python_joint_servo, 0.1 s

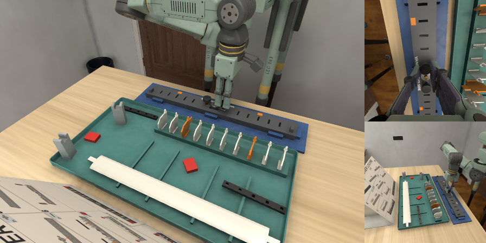R joints 53 111 -63 136 -57 93 -6, 491 111 66, 0 0 -100, 100 7 0, 24. Torso joints 577. Base. Camera 1009 313 468, -61 -42 -67, -55 83 -2
arm.servo_j([0.926, 1.929, -1.103, 2.369, -0.995, 1.618, -0.097])
arm.gripper.move(0.024)
torso.move(0.577)
base.move(0.000, 0.000, 0.000)

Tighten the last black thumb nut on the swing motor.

arm.servo_j([0.941, 1.941, -1.106, 2.373, -0.991, 1.597, 0.423])
arm.gripper.move(0.018)
